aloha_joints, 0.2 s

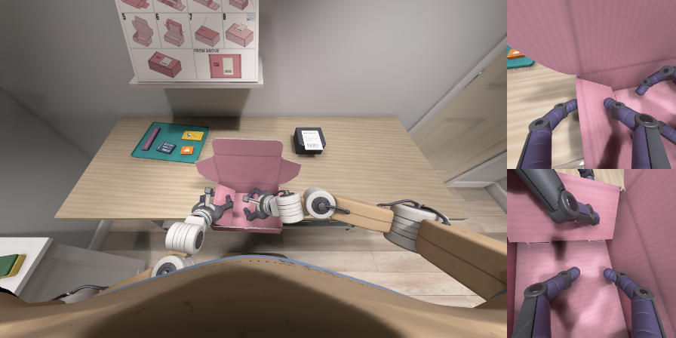R joints 34 19 -77 99 -26 -49 122, 336 22 865, 38 49 -78, 93 -25 28, 35, tips 0 -25 145, 0 26 147. L joints -3 19 -63 116 57 -49 85, 347 122 900, 75 -16 -64, -21 -98 -1, 37, tips 0 27 146, 0 -26 147. Torso joints 615. Base. Head 0 56. Camera 83 0 1472, 56 0 -83, 0 -100 0
[-0.058, 0.329, -1.108, 2.026, 0.988, -0.848, 1.481, 0.29, 0.000, 0.027, 0.146, 0.000, -0.026, 0.147, 0.593, 0.329, -1.352, 1.730, -0.447, -0.860, 2.133, 0.28, 0.000, -0.025, 0.145, 0.000, 0.026, 0.147, 0.615, 0.000, 0.000, 0.000, 0.002, 0.978]

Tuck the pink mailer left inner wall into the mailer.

[-0.043, 0.280, -1.116, 1.967, 1.052, -0.849, 1.459, 0.19, 0.000, 0.019, 0.144, 0.000, -0.014, 0.143, 0.591, 0.328, -1.371, 1.716, -0.417, -0.862, 2.109, 0.37, 0.000, -0.038, 0.148, 0.000, 0.026, 0.147, 0.614, 0.000, 0.000, 0.000, 0.003, 0.978]
